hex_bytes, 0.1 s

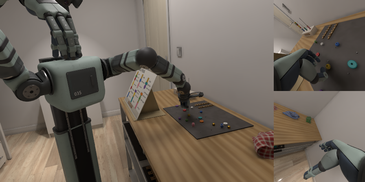R -149 16 372, 0 100 0, 70 0 -71, 81, tips 13 -10 103, 18 89 104, 3 90 105, -11 90 102. L 259 444 989, 10 99 -2, -11 -1 -99, 11, tips 15 -23 91, 15 -56 92, 5 -37 62, -8 -34 55. Base. Camera 482, -3 28 96, 100 9 0

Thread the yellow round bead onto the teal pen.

800800800800800800000800800800800800800800800800800800800810803826800800800DD0800800800800800800800800800800800800800800800
